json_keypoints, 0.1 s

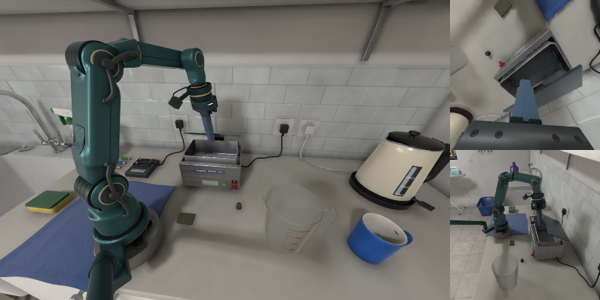R 304 60 197, 17 0 -98, 0 100 0, 0. Camera 56 -330 429, 53 67 -52, 78 -62 0
{"arm": {"points": [283.6, 60.4, 314.9, 304.4, 50.4, 196.7, 304.5, 70.4, 196.7]}}

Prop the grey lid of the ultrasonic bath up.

{"arm": {"points": [305.5, 81.9, 332.8, 326.8, 72.2, 214.7, 326.8, 92.2, 214.7]}}
